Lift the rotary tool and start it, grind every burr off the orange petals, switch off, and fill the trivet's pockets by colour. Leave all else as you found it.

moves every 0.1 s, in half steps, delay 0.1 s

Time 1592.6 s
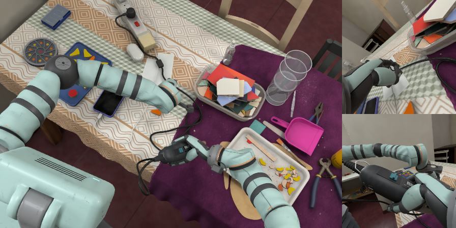C564 R522752336415547475466490594014t511514606i521547604m505533591e577698264 L523779397500600500489500401000t528435580i524408602m504466554e447716379

hold
hold
hold
hold
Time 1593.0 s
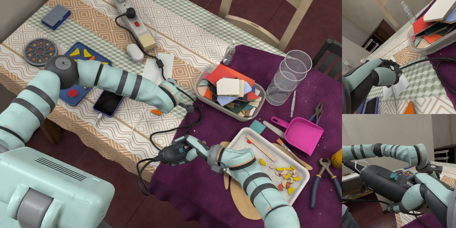C564 R522752336415547475466490594014t511514606i521547604m505533591e577698264 L523779397500600500489500401000t528435580i524408602m504466554e447716379

hold
hold
hold
hold
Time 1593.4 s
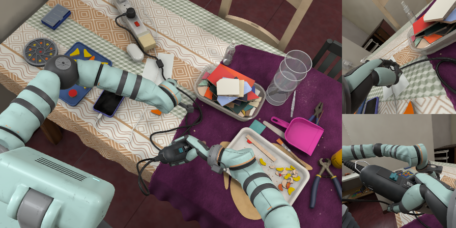C564 R522752336415547475466490594014t511514606i521547604m505533591e577698264 L523779397500600500489500401000t528435580i524408602m504466554e447716379

hold
hold
hold
hold
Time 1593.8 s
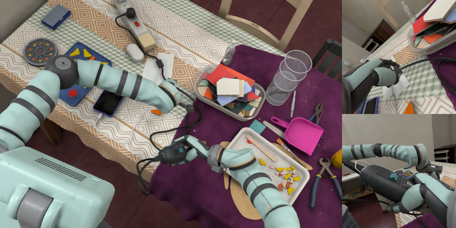C564 R522752336415547475466490594014t511514606i521547604m505533591e577698264 L523779397500600500489500401000t528435580i524408602m504466554e447716379

hold
hold
hold
hold
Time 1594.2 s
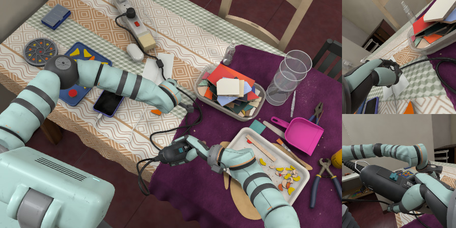C564 R522752336415547475466490594014t511514606i521547604m505533591e577698264 L523779397500600500489500401000t528435580i524408602m504466554e447716379

hold
hold
hold
hold
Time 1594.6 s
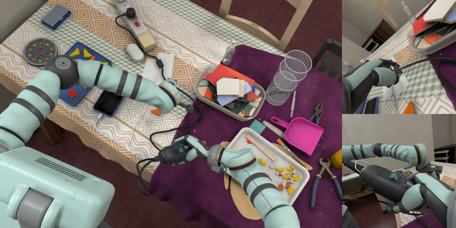C564 R522752336415547475466490594014t511514606i521547604m505533591e577698264 L523779397500600500489500401000t528435580i524408602m504466554e447716379

hold
hold
hold
hold
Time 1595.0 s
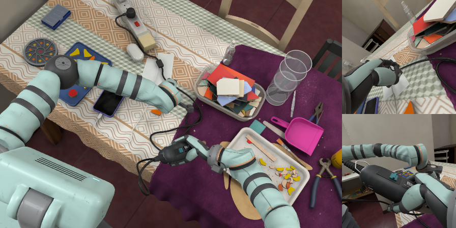C564 R522752336415547475466490594014t511514606i521547604m505533591e577698264 L523779397500600500489500401000t528435580i524408602m504466554e447716379

hold
hold
hold
hold
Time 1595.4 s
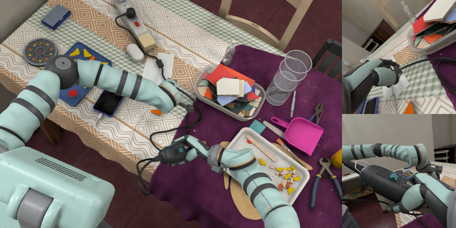C564 R522752336415547475466490594014t511514606i521547604m505533591e577698264 L523779397500600500489500401000t528435580i524408602m504466554e447716379

hold
Lt500504505i499500501
Lt498523519i495501501m501499502
Lt493547526i492503502m501498505
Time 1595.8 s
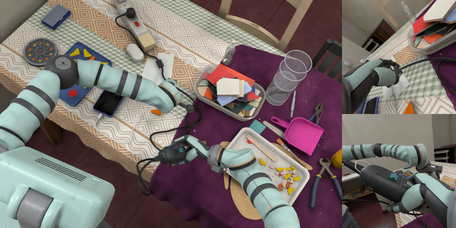C564 R522752336415547475466490594014t511514606i521547604m505533591e577698264 L523779397500600500489500401000t528435581i524407602m504466554e447716379

Lt489560520i492503502m501499506
Lt487554506i493503501m500498507
Lt491536497
Lt495518496
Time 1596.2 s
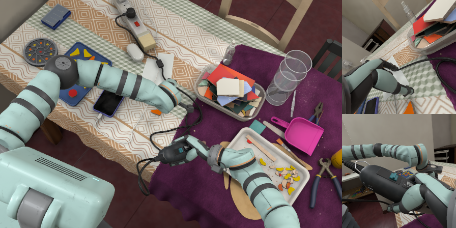C564 R522752336415547475466490594014t511514606i521547604m505533591e577698264 L523779397500600500489500401042t518492607i515410604m505465560e447716379

hold
Lt499496501i500502501
L491498492500498500500t500488501i500508501
L480500483500494500500t500484501i500512501
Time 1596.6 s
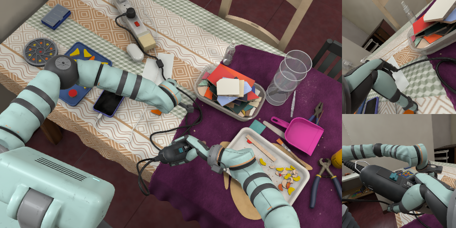C564 R522752336415547475466490594014t511514606i521547604m505533591e577698264 L523779397500600500489500401058t513509604i513413605m505463563e447716379

L468504469500492500500i500512500
L459506458500490500500t500489500i500510500
L462504464500490500500t500488500i500510500
L472500474t500488500i500511500
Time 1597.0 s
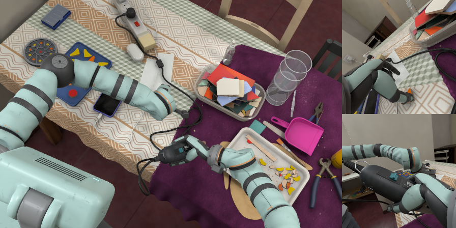C564 R522752336415547475466490594014t511514606i521547604m505533591e577698264 L517781391500600501494501400034t513493605i513428606m505463563e444716380

L484498485498496501500t500490500i500511500
Lt500498499i500504499m500500499
L499496498500500500500t501486496i502516496m500500498
Lt500498500i500503500m501500500
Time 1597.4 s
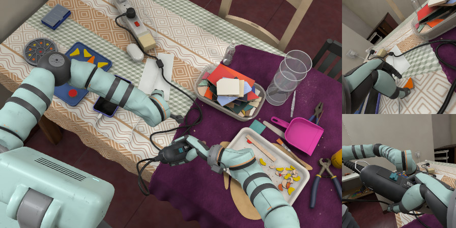C564 R522752336415547475466490594014t511514606i521547604m505533591e577698264 L514781388500600500498500400017t513481605i513440606m505463562e443716381

Lt500492498i500509498m500500499
Lt499505501i499495501m500500501
Lt499504501i499496501
L499500498
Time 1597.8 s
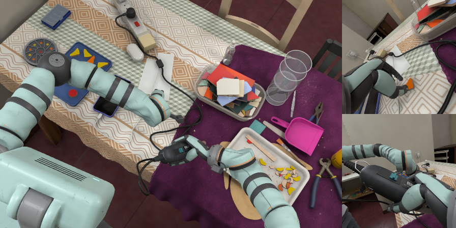C564 R522752336415547475466490594014t511514606i521547604m505533591e577698264 L514781388500600500498500400006t513474603i513447604m505463561e443716381

L499508498
L497514497
L497518497
L496518498
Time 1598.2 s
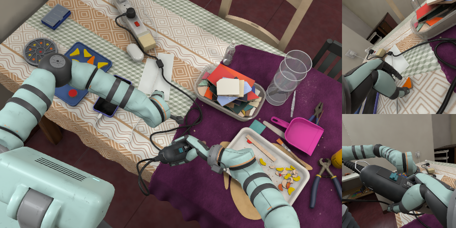C564 R522752336415547475466490594014t511514606i521547604m505533591e577698264 L514784388500600500498500400014t512479604i513443605m505463562e443718380

L496514498
L499508498
hold
hold
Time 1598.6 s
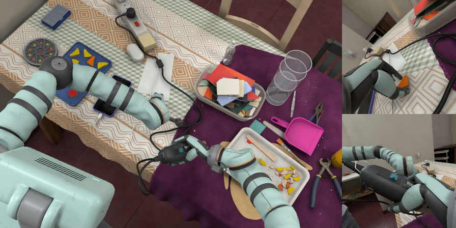C564 R522752336415547475466490594014t511514606i521547604m505533591e577698264 L514787388500600500498500400014t512479604i513443605m505463562e443720380

hold
hold
hold
hold
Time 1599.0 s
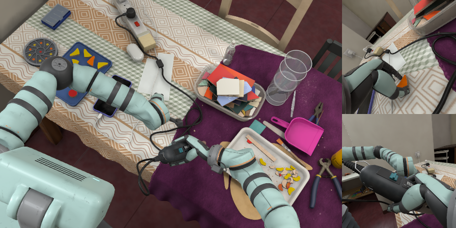C564 R522752336415547475466490594014t511514606i521547604m505533591e577698264 L514787388500600500498500400014t512479604i513443605m505463562e443720380

hold
Lt500496500i500504500
Lt500494500i500505500
Li500505500
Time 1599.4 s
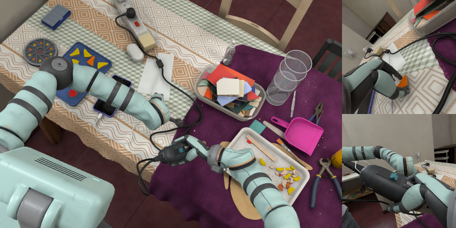C564 R522752336415547475466490594014t511514606i521547604m505533591e577698264 L514787388500600500498500400011t513478604i513444605m505463562e443720380

Lt500495500i500506500
Lt500498499i500504499
Lt501497499i501505498m500500498
Li501504498m500500497
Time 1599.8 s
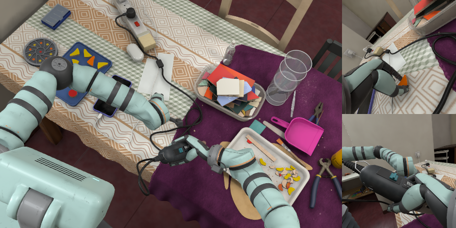C564 R522752336415547475466490594014t511514606i521547604m505533591e577698264 L514787388500600500498500400008t512476605i513447606m505463562e443720380

Lt501493499i501505499
Lt500493499m500500497
hold
hold
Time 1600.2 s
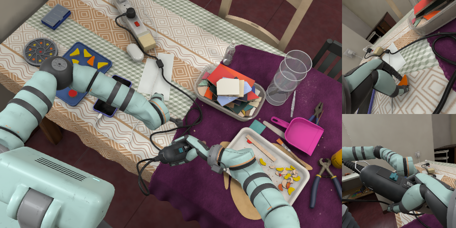C564 R522752336415547475466490594014t511514606i521547604m505533591e577698264 L514787388500600500498500400007t513475605i513447606m505463559e443720380

hold
hold
hold
L499494498500506500500e500494500
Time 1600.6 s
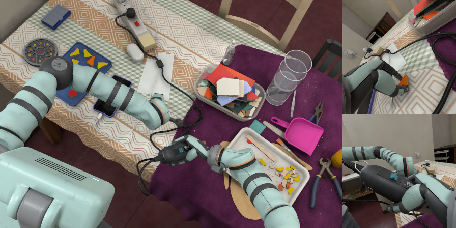C564 R522752336415547475466490594014t511514606i521547604m505533591e577698264 L514787388500600500498500400007t513474605i513447606m505463558e443720380

L499492498500514500500
L497492497500532500500
L497494497500548500500
L497496497500556500500
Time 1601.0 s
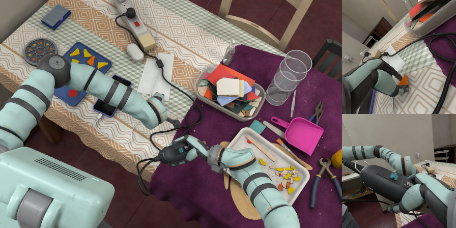C564 R522752336415547475466490594014t511514606i521547604m505533591e577698264 L514787388500600500485500401007t513474605i513447606m505463558e441719381

L497498497500560500500
L497496497499560498500i501507498m500500499
L497496497499560498500
L499496498500562500500e467488507
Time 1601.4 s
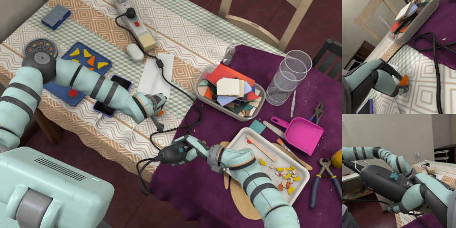C564 R522752336415547475466490594014t511514606i521547604m505533591e577698264 L514787387500600500444500417007t513474605i513447606m505463558e431719384

L497498497500562500500
L497496497500562500500
L497496497500562500500
L497496497500560500500
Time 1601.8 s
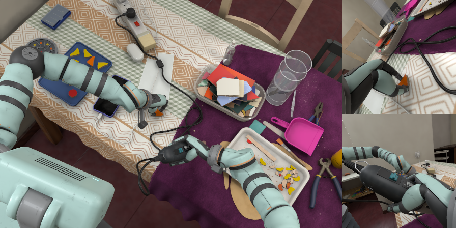C564 R522752336415547475466490594014t511514606i521547604m505533591e577698264 L514787387500600501412500452007t513475605i513448606m505463557e424716385

L499496498499562498500
L500498497498562501500
L500496497500560500500
L499496496502562499500
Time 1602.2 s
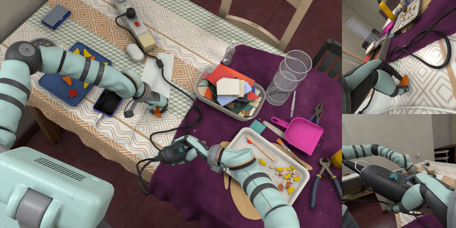C564 R522752336415547475466490594014t511514606i521547604m505533591e577698264 L514787387499600500400499501007t513475605i513448606m505463557e424713385

L499496496500564500500
L498496494500564500500
L498496494499562498500
L498496494500562500500
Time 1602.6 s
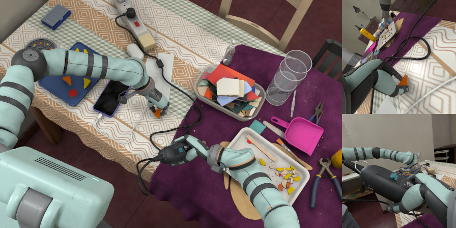C564 R522752336415547475466490594014t511514606i521547604m505533591e577698264 L514787387500600500409500542007t513475605i513448606m505463557e425720385

L500496494500562500500
L500496494500558500500
L499498496501554502500
L497498497501538502500
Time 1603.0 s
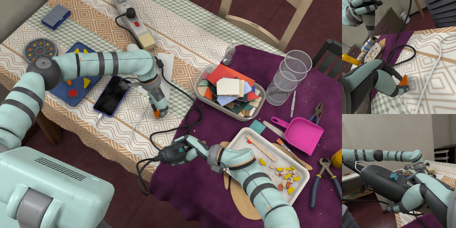C564 R522752336415547475466490594014t511514606i521547604m505533591e577698264 L514786386501600500437501578007t513475605i513448606m505463557e435725382

L497498497500520500500
L497498497502508499500
hold
L496496498501500502500
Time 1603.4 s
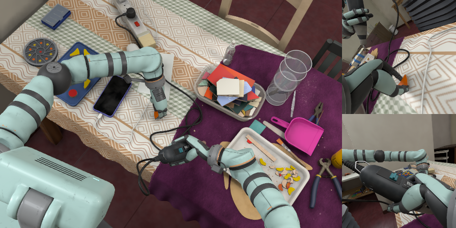C564 R522752336415547475466490594014t511514606i521547604m505533591e577698264 L514787386501600500453501588007t513475605i513448606m505463557e440726380

hold
hold
Lt501495499i500504499
Lt500498500i500501500
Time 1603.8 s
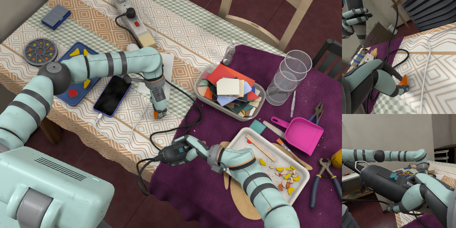C564 R522752336415547475466490594014t511514606i521547604m505533591e577698264 L514787386500600500453500589007t513475605i513448606m505463557e440726380

Lt500501500i500499500
Lt500501500i500499500
Lt500502500i500498500
Lt500503500i500498500
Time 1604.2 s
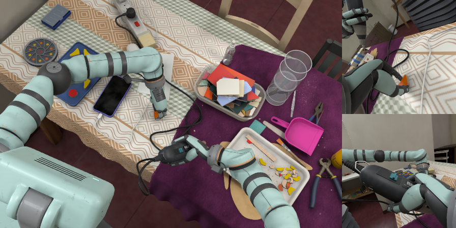C564 R522752336415547475466490594014t511514606i521547604m505533591e577698264 L514787386500600500453500588009t512476605i513446606m505463557e440726380

Lt500505500i500495500m500500501
Lm500500502
Lt500502499m500499503
Lm500500502
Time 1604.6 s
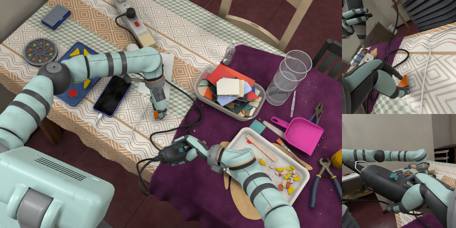C564 R522752336415547475466490594014t511514606i521547604m505533591e577698264 L514787386500600500453500588015t512480605i513442606m505463558e440726380

Lm500500502
Lm500500502
hold
hold
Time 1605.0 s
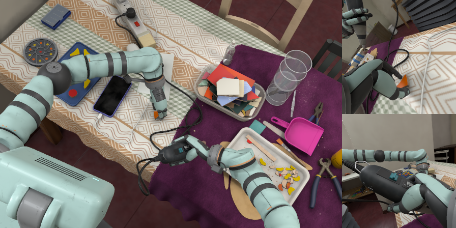C564 R522752336415547475466490594014t511514606i521547604m505533591e577698264 L514787386500600500453500588016t512481604i513440606m505463561e440726380

Lm500500501
hold
hold
L499486498
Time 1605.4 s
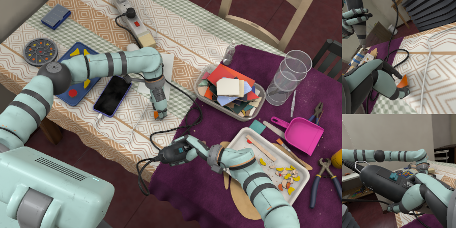C564 R522752336415547475466490594014t511514606i521547604m505533591e577698264 L514787386500600500453500588016t512481604i513440606m505463562e440726380

L499478498
L497474497
L496476495
L497484497
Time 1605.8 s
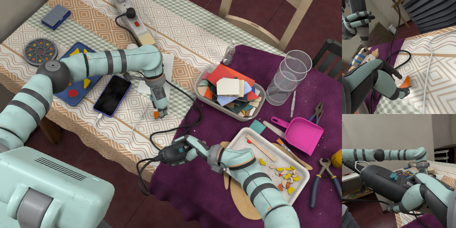C564 R522752336415547475466490594014t511514606i521547604m505533591e577698264 L514784386500600500453500588016t512481604i513440606m505463562e440724380

hold
hold
L497496497
hold
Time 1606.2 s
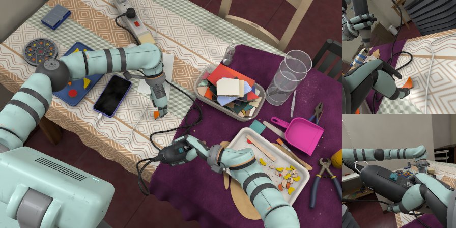C564 R522752336415547475466490594014t511514606i521547604m505533591e577698264 L514782386500600500453500588016t512481604i513440606m505463562e439724381

Li500499500
Lt513496501i500495500m500501504
Lt534479494i500470496m498493526
Lt542462481i504453486m497457543
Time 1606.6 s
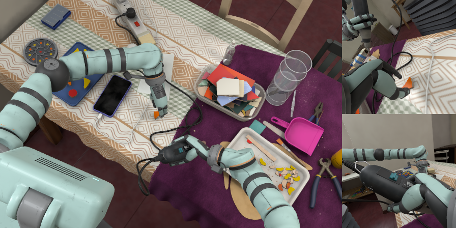C564 R522752336415547475466490594014t511514606i521547604m505533591e577698264 L514782386500600500453500588017t515480605i513439606m506463563e439724381

Lt530450467i507455482m498419526
Lt502449462i507472484m499420499
Lt489465474i506487490m502451483
Lt492484487i504492493
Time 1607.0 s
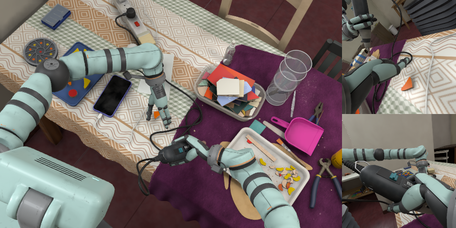C564 R522752336415547475466490594014t511514606i521547604m505533591e577698264 L514782386500600500453500588025t556423570i519387589m502384597e439724381

Lt495496498i503499499m501499499
Lt496506508i502506505m500540516
Lt490513514i502518514m501581499
Lt483517514i501521514m501581465
